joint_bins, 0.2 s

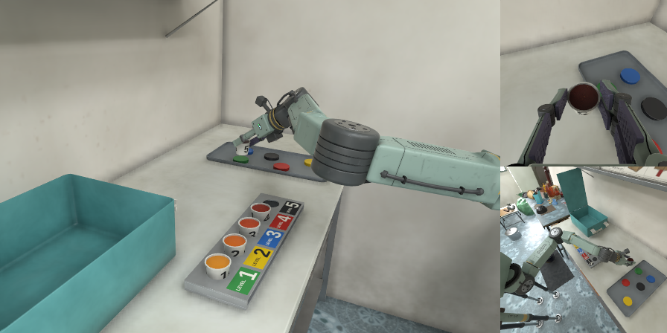R joints -49 99 90 101 127 56 -63, 934 -24 111, 80 -5 -60, -6 -100 0, 47. Torso joints 590. Base. Camera 240 787 459, 59 -72 -38, -76 -65 5

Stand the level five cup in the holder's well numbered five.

104 131 126 158 131 133 116 96 128 128 128 128
